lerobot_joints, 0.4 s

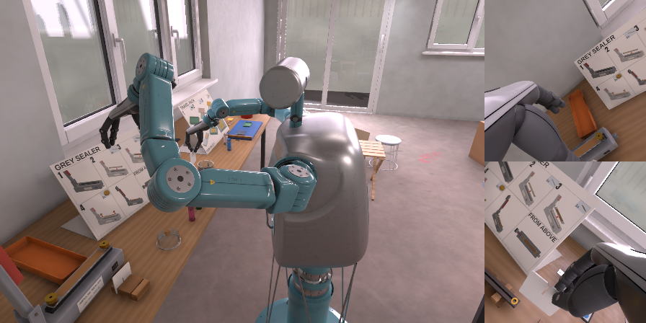R joints 92 73 -78 113 -111 57 -137, 552 -316 162, 7 16 -98, 99 7 8, 0, tips 15 40 124, 20 53 125, 4 52 125. L joints 116 39 -54 96 74 -112 48, 524 224 412, 0 0 -100, -100 0 0, 96, tips 15 12 123, 21 -106 124, 4 -106 125. Torso joints 235. Base. Camera 71 945 741, 18 -88 -43, -98 -20 -1
{"right_j1.pos": 92.3, "right_j2.pos": 73.1, "right_j3.pos": -77.7, "right_j4.pos": 112.7, "right_j5.pos": -110.8, "right_j6.pos": 56.5, "right_j7.pos": -136.6, "right_grip.pos": 0, "right_thumb_x.pos": 15.4, "right_thumb_y.pos": 39.9, "right_thumb_z.pos": 123.5, "right_index_x.pos": 20.4, "right_index_y.pos": 53.0, "right_index_z.pos": 124.6, "right_middle_x.pos": 3.8, "right_middle_y.pos": 51.9, "right_middle_z.pos": 124.9, "left_j1.pos": 115.6, "left_j2.pos": 39.5, "left_j3.pos": -53.9, "left_j4.pos": 95.8, "left_j5.pos": 74.1, "left_j6.pos": -112.4, "left_j7.pos": 47.9, "left_grip.pos": 100, "left_thumb_x.pos": 15.2, "left_thumb_y.pos": 12.0, "left_thumb_z.pos": 123.1, "left_index_x.pos": 21.2, "left_index_y.pos": -105.7, "left_index_z.pos": 124.2, "left_middle_x.pos": 4.1, "left_middle_y.pos": -106.2, "left_middle_z.pos": 125.3, "t1.pos": 234.7, "forward.pos": 0.0, "left.pos": 0.0, "turn_left.pos": 0.0}

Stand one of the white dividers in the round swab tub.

{"right_j1.pos": 92.4, "right_j2.pos": 72.9, "right_j3.pos": -77.7, "right_j4.pos": 112.8, "right_j5.pos": -111.0, "right_j6.pos": 56.8, "right_j7.pos": -136.3, "right_grip.pos": 0, "right_thumb_x.pos": 14.8, "right_thumb_y.pos": 47.9, "right_thumb_z.pos": 120.6, "right_index_x.pos": 20.1, "right_index_y.pos": 47.9, "right_index_z.pos": 122.7, "right_middle_x.pos": 4.1, "right_middle_y.pos": 49.4, "right_middle_z.pos": 123.0, "left_j1.pos": 115.5, "left_j2.pos": 39.8, "left_j3.pos": -53.8, "left_j4.pos": 95.9, "left_j5.pos": 74.1, "left_j6.pos": -112.2, "left_j7.pos": 47.8, "left_grip.pos": 100, "left_thumb_x.pos": 15.2, "left_thumb_y.pos": 12.0, "left_thumb_z.pos": 123.1, "left_index_x.pos": 21.2, "left_index_y.pos": -105.7, "left_index_z.pos": 124.2, "left_middle_x.pos": 4.1, "left_middle_y.pos": -106.2, "left_middle_z.pos": 125.3, "t1.pos": 234.6, "forward.pos": -0.5, "left.pos": -56.6, "turn_left.pos": -2.8}
